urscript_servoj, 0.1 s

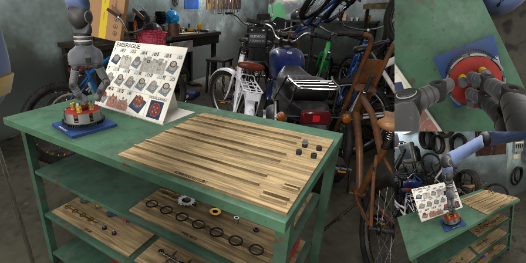R joints 91 7 -109 87 -71 1 44, 755 118 114, 1 0 -100, -58 81 -1, 18, tips 0 -21 176, 15 20 178, -15 20 178. Torso joints 788. Base. Camera -171 -511 403, 90 24 -37, 25 -97 0
servoj([1.5901, 0.1216, -1.9064, 1.5153, -1.2414, 0.0255, 0.7755])
rq_move(224)
set_thumb([0.000, -0.021, 0.176])
set_index([0.015, 0.020, 0.178])
set_middle([-0.015, 0.020, 0.178])
set_torso([0.788])
set_base([0.000, 0.000, 0.0000])

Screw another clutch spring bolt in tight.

servoj([1.6552, 0.1063, -1.9753, 1.5347, -1.1772, 0.0877, 0.3621])
set_torso([0.776])
